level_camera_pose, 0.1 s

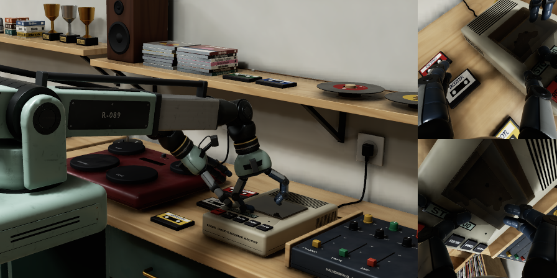R 150 578 1612, 31 95 -6, 95 -31 10, 52, tips 0 -35 133, 12 34 134, -12 34 134. L 55 565 1716, 71 69 14, 3 17 -99, 126, tips 0 75 146, 12 -74 147, -12 -74 147. Camera 651, 1 25 97, 100 -2 0
R538645653531595494595469510052t500500500i500500500m500500500 L514641679571569514503517401126t500500500i500500500m500500500

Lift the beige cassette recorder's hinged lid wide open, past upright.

R539645654531595494595469510053t500499500 L514643679570570514503517402126
